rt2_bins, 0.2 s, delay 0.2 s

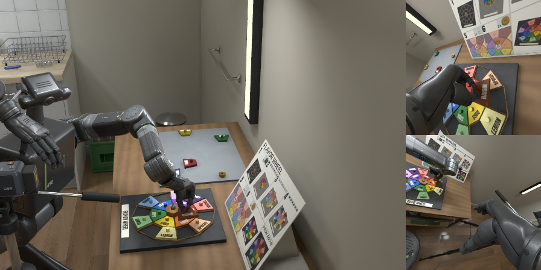R 266 -276 393, -1 1 -100, 100 0 -1, 96, tips 15 -12 123, 21 106 124, 4 106 125, -13 107 122, -28 104 102. L 592 7 101, -1 0 -100, -40 -91 0, 1, tips 16 -36 124, 16 -59 125, 7 -45 63, -10 -43 56, -22 -41 51. Base. Camera 1021 -1233 997, -25 87 -43, 96 28 -1

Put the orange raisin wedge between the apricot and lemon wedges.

0 128 128 128 128 128 128 0 128 128 128 128 128 128 128 128 128 128 128 128 128 128 128 127 127 124 127 127 130 255 128 128 128 128 128 128 128 128 128 128 128 128 128 128 128 128 128 128
